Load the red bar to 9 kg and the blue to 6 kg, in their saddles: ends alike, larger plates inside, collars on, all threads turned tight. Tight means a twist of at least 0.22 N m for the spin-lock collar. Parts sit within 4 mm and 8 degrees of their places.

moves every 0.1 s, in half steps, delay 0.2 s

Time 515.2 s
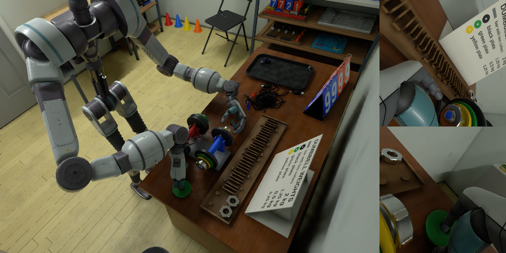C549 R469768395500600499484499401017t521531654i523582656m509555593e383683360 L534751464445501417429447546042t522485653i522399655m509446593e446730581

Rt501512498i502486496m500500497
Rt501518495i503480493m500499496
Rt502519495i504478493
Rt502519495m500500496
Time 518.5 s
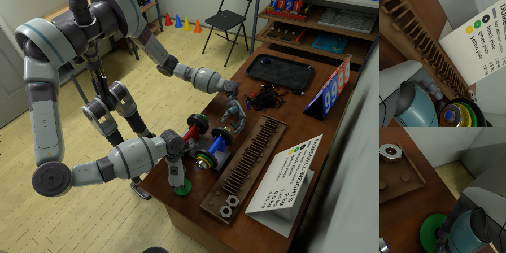C549 R469762393504596527486528405000t521544653i524571655m509554593e370679353 L534751464445501417429447546042t522485653i522399655m509446593e446730581

R505502515479500503500t500489500i498511500
R503504514479500503500t500492500
R503504514479500503500
R502504513479500503500i500502500
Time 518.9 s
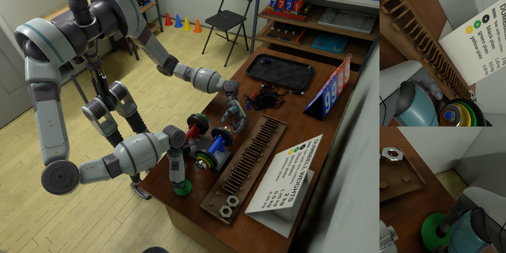C549 R469763395503599515485516402019t521531653i523586655m509554593e375681356 L534751464445501417429447546042t522485653i522399655m509446593e446730581

R504502512484500503500
R503504510486500503500
R504502507
hold
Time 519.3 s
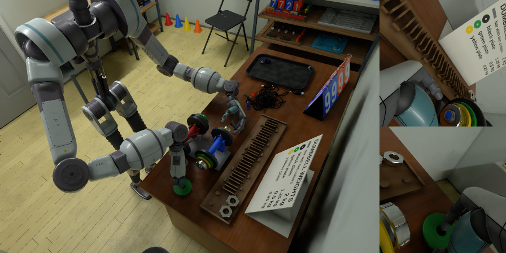C549 R470764397501600503485503401024t521527653i522589655m509554593e381683359 L534751464445501417429447546042t522485653i522399655m509446593e446730581

R500500500
hold
hold
hold
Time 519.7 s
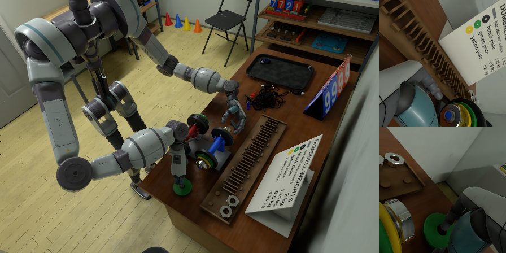C549 R470764397500600500485500401024t521527653i522589655m509554593e383684360 L534751464445501417429447546042t522485653i522399655m509446593e446730581

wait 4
R500508500e506496499
R501516502
R498520501
R496520497501500502500
R488512484
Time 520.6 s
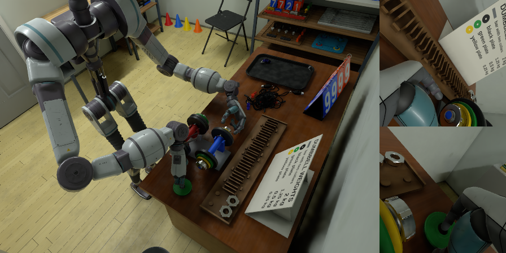C549 R470766398500600500485500401024t521527653i522589655m509554593e384684361 L534751464445501417429446546042t522485653i522399655m509446593e446730581

R479504470
R472502460
R469500455e462480477
R468500453i499504500e462478477
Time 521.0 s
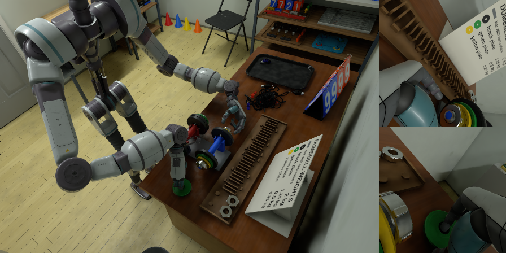C549 R468768395500600500485500401022t521527653i523586654m509554593e381684359 L534751464445501417429447546042t522485653i522399655m509446593e446730581

R468500453e458480478
R468500453i498505501e459482480
R470500457e463482483
R476500465i498505501
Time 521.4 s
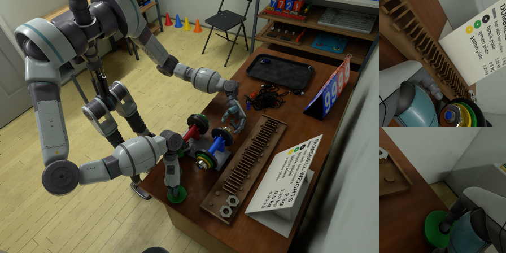C549 R462768386500600500485500401023t521527653i523586654m509554593e373680355 L534751464445501417429446546042t522485653i522399655m509446593e446730581

R483502475i499505500
R489502483
R491502487
R493500490
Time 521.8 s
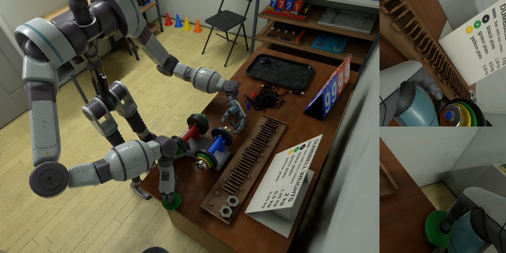C549 R457768379500600500485500401023t521527653i522588655m509554593e367677352 L534751464445501417429447546042t522485653i522399655m509446593e446730581

Ri499505500
hold
hold
hold
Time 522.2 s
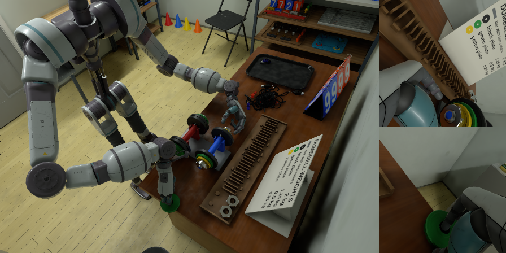C549 R456768377500600500485500401025t521527653i522590655m509554593e365677352 L534751464445501417429447546042t522485653i522399655m509446593e446730581

Ri499501501
hold
R501498502i499499500
R502492504i500499500
R504480503i500498500
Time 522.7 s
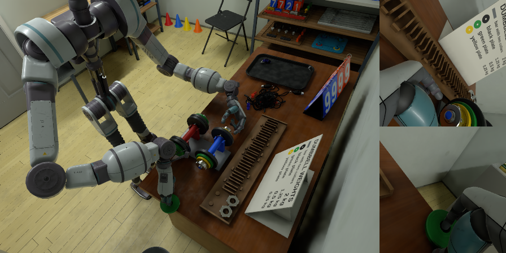C549 R456768377500600500485500401025t521527653i522592655m509554593e365677352 L534751464445501417429447546042t522485653i522399655m509446593e446730581

R503466501i500498500
R499460494
R493458481504500500500e480470483
R491466469514500497500e462462477
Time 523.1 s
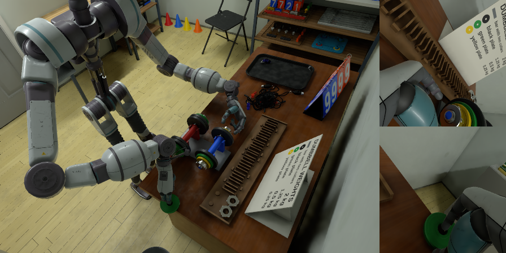C549 R456763377500600500485500401025t521527653i522590655m509554593e365676351 L534751464445501417429447546042t522485653i522399655m509446593e446730581

R490476462528502493500e444462476
R489488461537502493500
R489492463539502492500
R491494464540502491500
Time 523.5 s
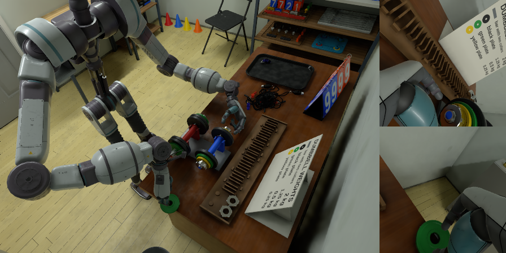C549 R455757372502599513484514402024t521527653i522590655m509554593e358669347 L534752464445501417429446546042t522485653i522399655m509446593e446730581

R489498465540504491500
R491500464540504491500
R491504464539502489500
R491506464539502489500
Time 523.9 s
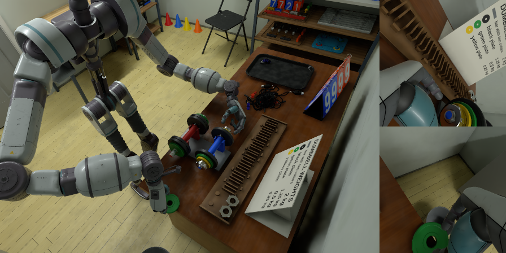C549 R453755366508591540484541410024t521527653i522590655m509554593e345664345 L534751464445501417429447546042t522485653i522399655m509446593e446730581

R489506465539504489500
R490508467540504491500
R489512465539504492500e485498501
R492512466538502490500
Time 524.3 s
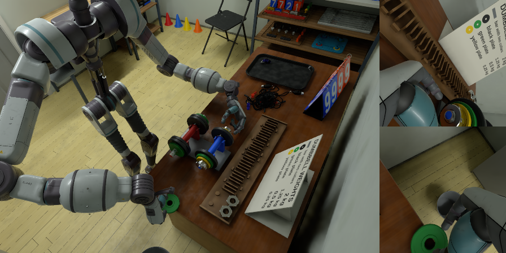C549 R451756359515573567486568428024t521527653i522590655m509554593e336662344 L534751464445501417429447546042t522485653i522399655m509446593e446730581

R493514468539502489500
R492516470540502491500
R490520471539504492500
R492520470538504490500
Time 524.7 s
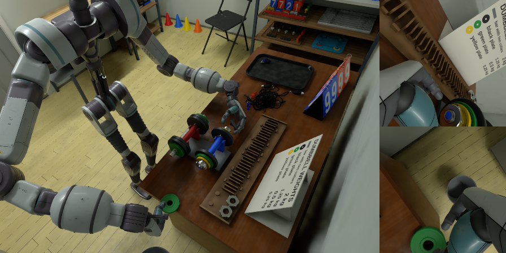C549 R450758353520550584490587451024t521527653i522590655m509554593e336664345 L534751464445502417429446546042t522485653i522399655m509446593e446730581

R491524473539504492500
R493526477539502492500
R496528478539502492500
R497536484536502491500
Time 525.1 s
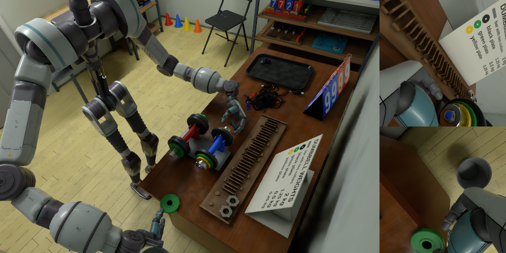C549 R449761349524527593494596473024t521527653i522590655m509554593e339670348 L534751464445502417429446546042t522485653i522399655m509446593e446730581

R498548492530502494500
R501546506522502496500
R505532520
R505514520
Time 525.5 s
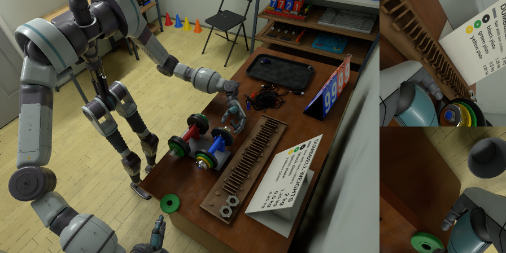C549 R448768346526503596499600498024t521527653i522590655m509554593e350681353 L534751464445502417429446546042t522485653i522399655m509446593e446730581

hold
hold
hold
R500502500
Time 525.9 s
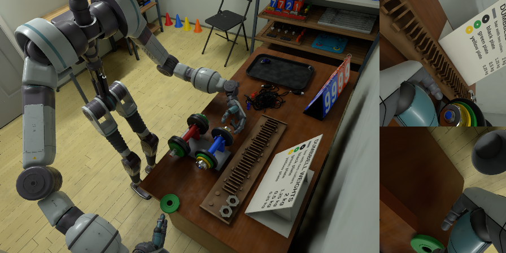C549 R449770349527500596500600500024t521527653i522590655m509554593e353685355 L534751464445501417429447546042t522485653i522399655m509446593e446730581

hold
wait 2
R500502500
hold
hold
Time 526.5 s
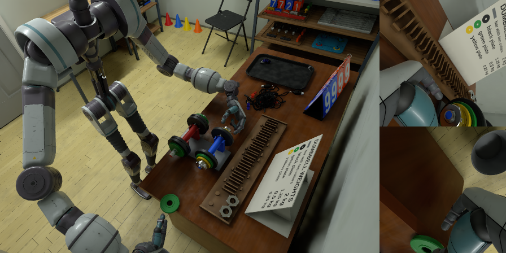C549 R449771349527500596500600500024t521527653i522590655m509554593e353685355 L534751464445501417429447546042t522485653i522399655m509446593e446730581

hold
R503498510
R505498520
R509500531e490496498
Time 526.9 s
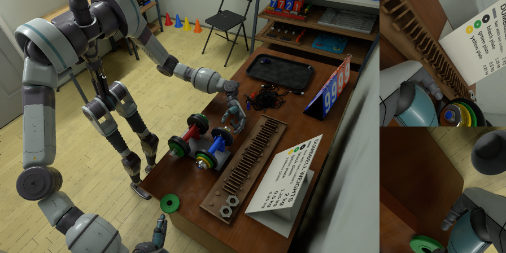C549 R449771350527500596500600500024t521527653i522590655m509554593e352685355 L534751464445501417429447546042t522485653i522399655m509446593e446730581

R511500535
R511498532
R508500525
R507500519
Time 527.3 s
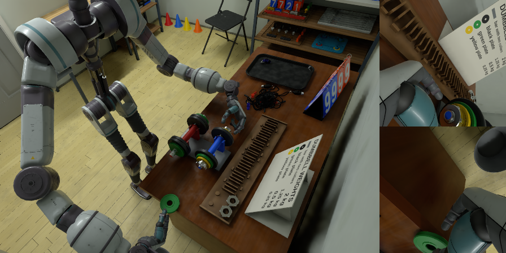C549 R451771356527500596500600500024t521527653i522590655m509554593e351685355 L534751464445501417429447546042t522485653i522399655m509446593e446730581

R505500515
hold
hold
R500500500
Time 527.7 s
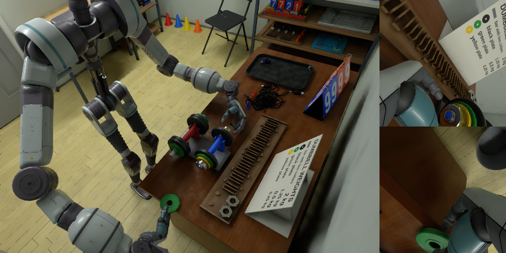C549 R452771360527500596499600500024t521527653i522590655m509554593e349685355 L534751464445501417429447546042t522485653i522399655m509446593e446730581

Rt500504500i501494500
Rt500505500i501493500
Rt500505500i501493500
Rt500505500i501493500
Rt500504500i501493500
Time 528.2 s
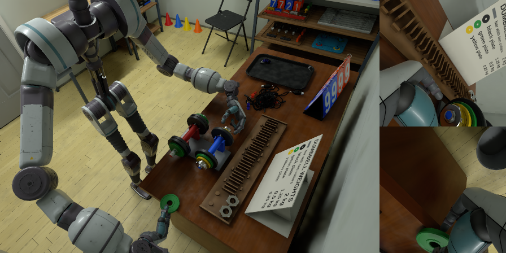C549 R452771360527500596500600500017t521532653i523583655m509554593e349685355 L534751464445501417429447546042t522485653i522399655m509446593e446730581

Rt500504500i501493500
Rt500505500i501493500
Rt500505500i500496500
Rt500505500i500499499
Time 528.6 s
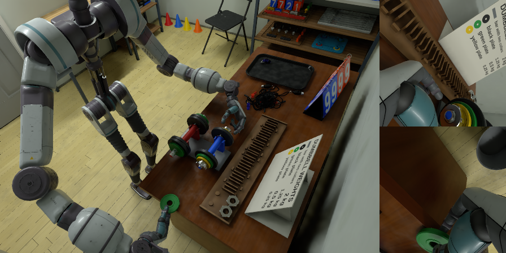C549 R452771360527500596500600500009t522536653i524576656m509554593e349685355 L534751464445501417429447546042t522485653i522399655m509446593e446730581

Rt500505500
Rt500505500
Rt500505500
Rt500505500i500499500
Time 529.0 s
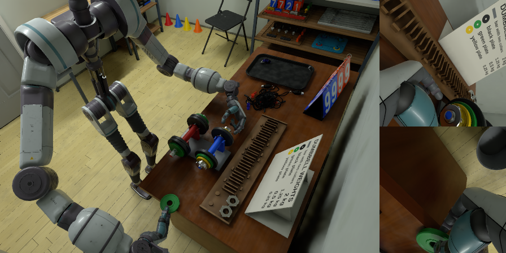C549 R452771360527500596500600500003t522542653i524576655m509554593e349685355 L534751464445501417429447546042t522485653i522399655m509446593e446730581

Rt500505500
Rt499505500
Rt501513495i502486495m500500498
Rt503526489i505472489m500499496
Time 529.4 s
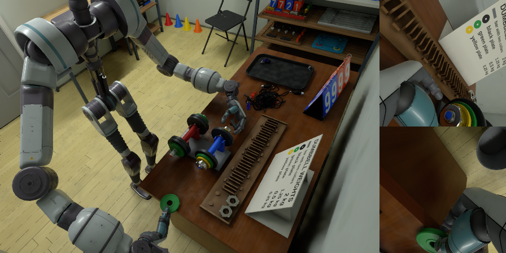C549 R452771360527500596500600500000t522547654i524577655m509554593e349685355 L534751464445501417429447546042t522485653i522399655m509446593e446730581

Rt505537481i508462481
Ri507463483m500500496
Ri507463482m500500496
Rm500500496
Rm500500496
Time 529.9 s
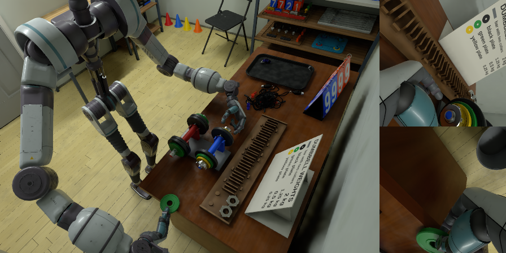C549 R452771360527500596499600500000t522549653i524574654m509554589e349685355 L534751464445501417429446546042t522485653i522399655m509446593e446730581

R500500500501500497500
Rm500500496
hold
Rm500500497
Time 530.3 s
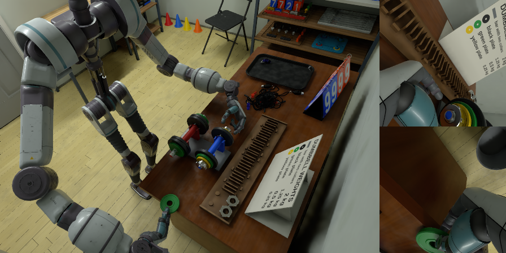C549 R452771360527500596500600500000t522549653i524575655m509554584e349685355 L534751464445501417429447546042t522485653i522399655m509446593e446730581

Rm500501498
hold
R500500500500500500500m500502498
hold
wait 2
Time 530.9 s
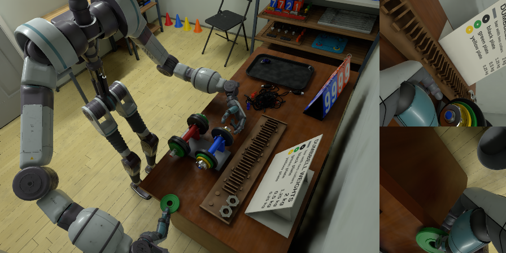C549 R452771360527500596500600500000t522549653i524575655m509556578e349685355 L534751464445501417429447546042t522485653i522399655m509446593e446730581

R499496503498500501500
R499492503494500501500
R501486502487500502500
R501480502480500505500
R502478504476500505500
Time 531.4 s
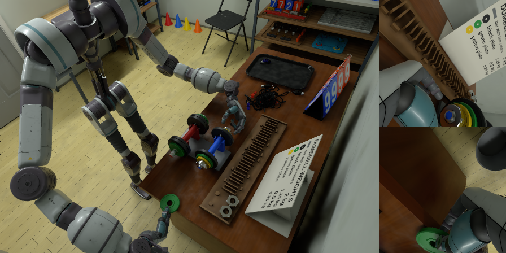C549 R452770360527505596499600496000t522550653i524575655m509556578e347683354 L534751464445501417429446546042t522485653i522399655m509446593e446730581

R501478506478500504500
R501478506479500506500
R501476506477500507500
R503476505477500507500
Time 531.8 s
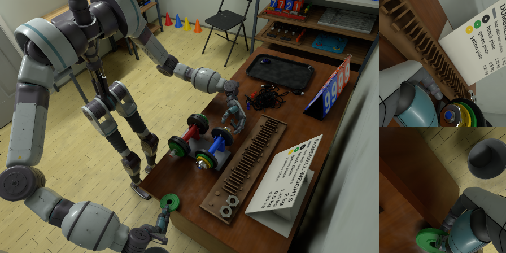C549 R452767361526519594495598481000t521550652i525575655m509556578e342678351 L534751464445501417429447546042t522485653i522399655m509446593e446730581

R502478508479500506500e488464486
R503480510479500506500e491468487
R503480510477500507500t507534483e491470487
R503482510477500507500
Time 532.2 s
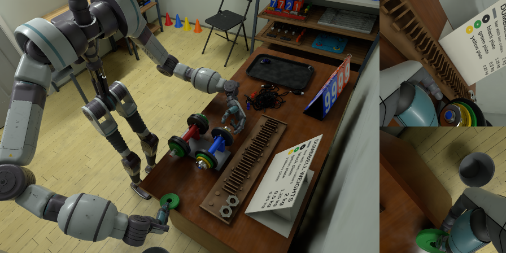C549 R453763362525538589490592463000t521550652i525575655m509556578e338669347 L534751464445501417429447546042t522485653i522399655m509446593e446730581

R503478510479500506500
R504480512479498506500
R503484514477498507500
R505482515477500507500
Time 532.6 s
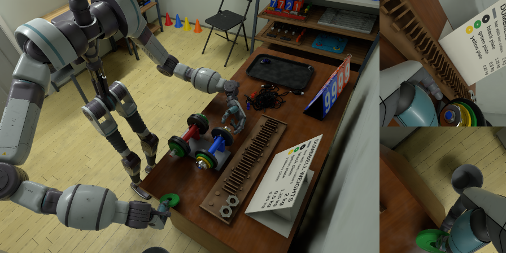C549 R453760363523552582486585450000t521550652i525575655m509556578e336665346 L534751464445501417429447546042t522485653i522399655m509446593e446730581

R504482513479500506500
R503484516479500506500
R503484516477500507500
R506484517477500507500
